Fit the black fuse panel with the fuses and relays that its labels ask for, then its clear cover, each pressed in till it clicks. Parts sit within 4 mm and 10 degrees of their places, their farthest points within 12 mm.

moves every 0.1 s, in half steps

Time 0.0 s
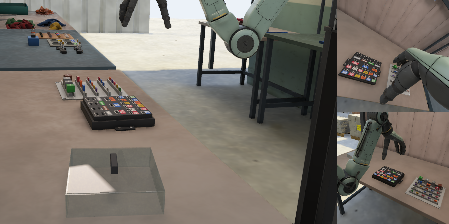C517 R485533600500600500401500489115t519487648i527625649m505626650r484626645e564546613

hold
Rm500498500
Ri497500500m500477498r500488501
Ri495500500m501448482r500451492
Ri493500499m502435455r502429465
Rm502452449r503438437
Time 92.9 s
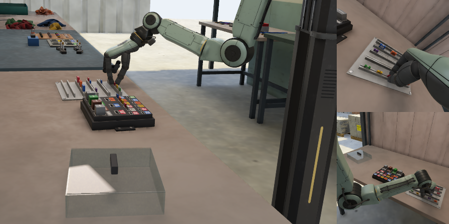C517 R455594655491600499401491485000t519545649i522566651m508552589r487548579e564556627

Rt502511496i502489496m500500497r500500497
Rt502515494i503485494m500500496r500500496
Rm500500496
R500498500t502515495m500500496r500500497
R500484500i502485494m500500496r500500497
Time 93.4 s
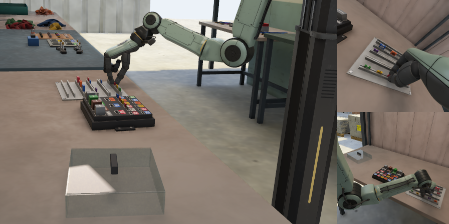C517 R455594655491600499401491485000t520547648i523565650m508552584r487548575e564556627

R500468496t502514495m500500496r500500497
R506454478m500500496r500501497
R510446455m500500496r500501497
R517460429
R521480410m500501497r500501497
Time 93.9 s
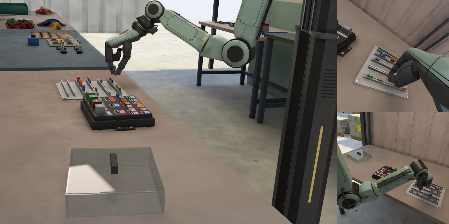C517 R457583646491600499401491485000t520547648i522565650m508552578r487549571e566557624

R523494402
R524500400498498500500
R523502402m500501499r500502499
R523500402
R523500402
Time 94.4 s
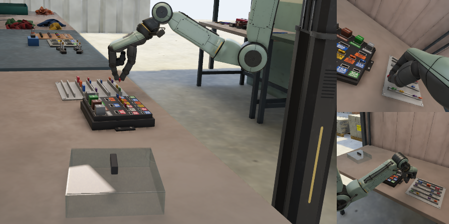C517 R463582618491600499402491485000t520547648i522565650m508554576r487552568e577558618

R523500402498498502500
R524500400
R523502402
R521500402
R521500402
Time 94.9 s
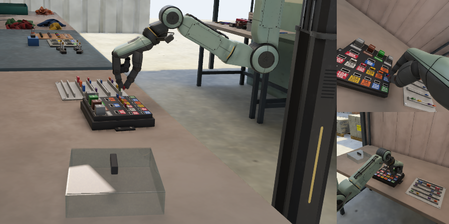C517 R470582591490600499402490484000t520547648i522565650m508554576r487552568e583558617

R524500400
R523500402
R523500402498498502500
R523502404
R520508414
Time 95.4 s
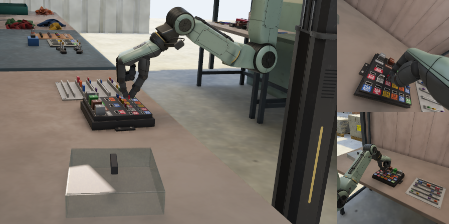C517 R476582564489599499402489484000t520547648i522565650m508554576r487552568e580558616

R515514427
R510520455
R506520480
R502514496
hold
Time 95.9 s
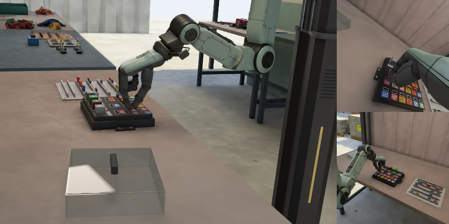C517 R479586553489599498402489484000t520547648i522565650m508554576r487552568e578558614

hold
hold
R500502502498502502500
R502504504498502504500
R502506502498502504500
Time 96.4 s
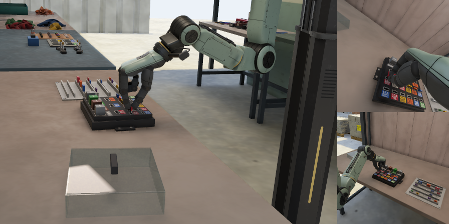C517 R479587553488599497402488485000t520547648i522565650m508554576r487552568e580558615

R502510500t503515495r500500499
R500510500
R500508502
hold
hold
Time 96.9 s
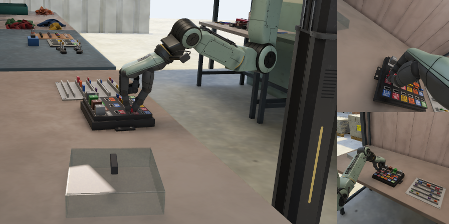C517 R479588553487599496402487485000t520547648i522565650m508554576r487552567e580558616

hold
R500506500502500498500t504522492i504478491r500500501
R500508500503500494500t505528488i505473487
R500512502503500490500t505528488i505472487
R498518502503500486500i506471486
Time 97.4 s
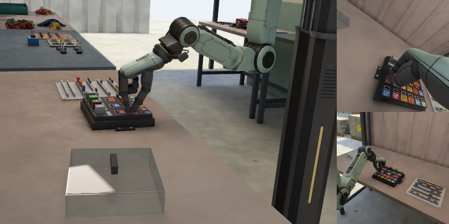C517 R479589553491600497402491485000t520548648i523565650m508554576r487552568e579558614

R500520502501500486500
R502522502501500488500
R502524502
hold
R504522502t504528488r500500499
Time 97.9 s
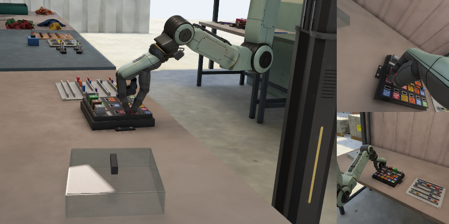C517 R478590553496600497401496485000t519548648i522565650m508554576r487552567e576558613

hold
hold
R502516500t502514495i503485494
R500510500t501500500i500499500r500500501
R500504500t500499500i500501500
R500500500
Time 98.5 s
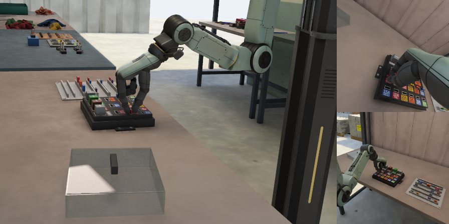C517 R478589553497600498401497485000t519546648i522567650m508554576r487552568e576558612

R500498500t500500499i500501500
R500494500t500499500
R500484504t500496500i499505500m500500501
R497474512t500490500i498510499m500501504r500498505
R492474537m500498508r500497508
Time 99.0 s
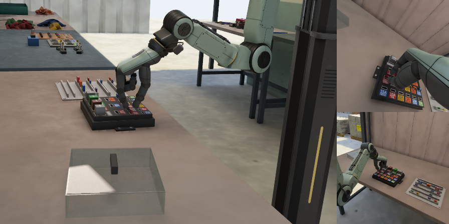C517 R478585555497600498401497485005t519540648i521573650m508555578r487551570e575558612

R486480567502500502500i499506500m500496507r500497508
R482490587m500498507r500499506
R481496595t500499501m500500506r500500504
R481500599500500502500r500500503
R481500599i500499500
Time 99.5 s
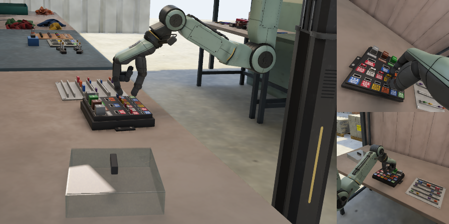C517 R473583580496600498401496485011t519535649i520578650m508552589r487549579e580558616

R481500597502500502500
R481500597
R481500599502502504500
R479500598
R481500597502500502500
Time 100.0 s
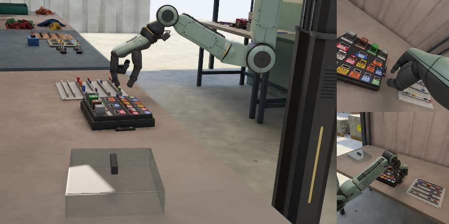C517 R467583607494600498401493485010t519535649i521577650m508552589r487549579e581558617

R481502597502500502500
R479502596
R481502595502502502500
R484508585
R485516569502500502500
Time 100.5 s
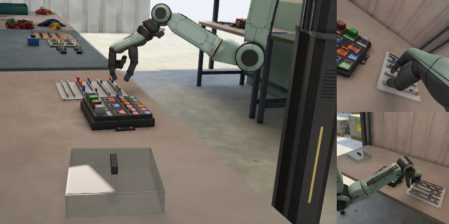C517 R463584630492600498401492485010t519535649i521577650m508552589r487549579e575558619

R490520543
R496520520
R500514504
hold
hold
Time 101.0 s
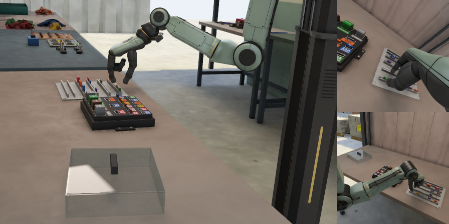C517 R461588636491600499402491485010t519535649i521577650m508552589r487549579e574558620

hold
R502512496t500503500i500498500
R503522494t501506500i501495500
R503524494i501494500
R500520498t500506500i501494500
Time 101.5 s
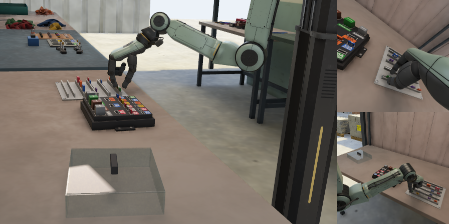C517 R462592635492600499401491485003t520540649i521572650m508552589r487549579e575558619

R500514500t500505500i501495500
R500508500t500505500i501495500
Rt500505500i500495500
Rt500505500i500495500
Rt500502499i500498499
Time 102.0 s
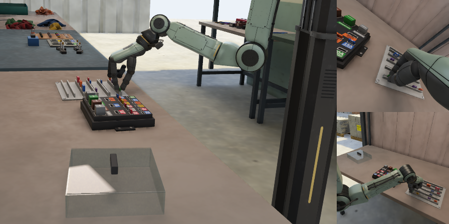C517 R462594635491600499402491485000t520546650i522567651m508552589r487549579e576558619

Rt500507497i501493497m500500499r500500499
Rt501512495i502488495m500500496r500500496
Rt502516494i503485494
Rt502515495m500500496r500500496
Rm500500496r500500497
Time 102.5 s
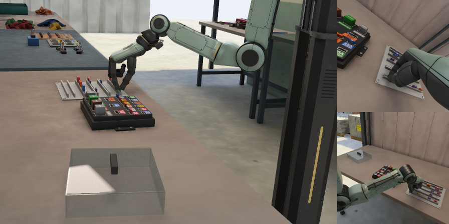C517 R462594635491600499401491485000t520547648i523565650m508552585r487549575e576558619

R500496500m500500496r500500497
R500484500m500500496r500500497
R500468496m500500496r500501497
R506452474
R515446449500498500500m500500497r500501497
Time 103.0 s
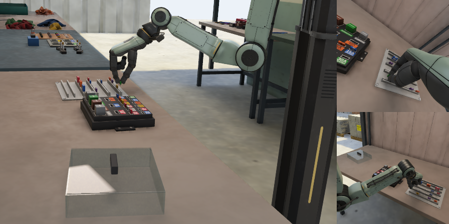C517 R462587633491600499402491485000t520547648i523565650m508553579r487549571e575558619

R523462424500496500500
R527482406t502514495m500501498r500501498
R528496398498496500500
R528502398m500501499r500502499
R527508408498496500500
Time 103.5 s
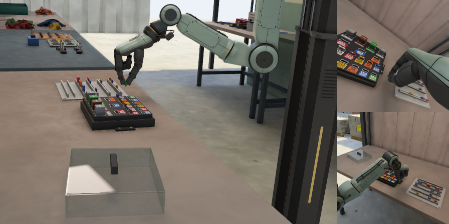C517 R470582606491600499402491482000t520547648i523565650m508554576r487551568e584558617

R523514424498496502500
R514520453
R506522478498498500500
R501516494
hold
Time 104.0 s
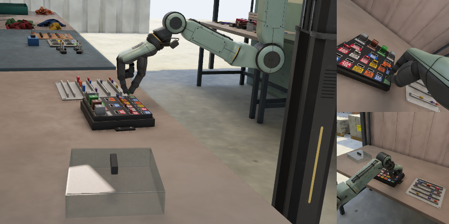C517 R473587597491600498402490480000t520547648i523565650m508554576r487552568e588558618

hold
hold
R502502500502508500500
R502504500504514502500
R500506500502510502500
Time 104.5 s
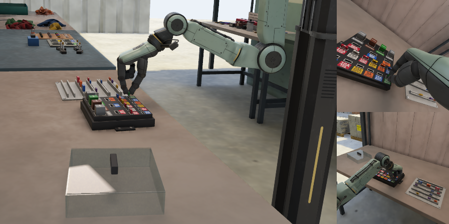C517 R473588597490599500401490486000t520547648i523565650m508554576r487552568e589558618

R500508500
R500508500
R500508500
hold
hold
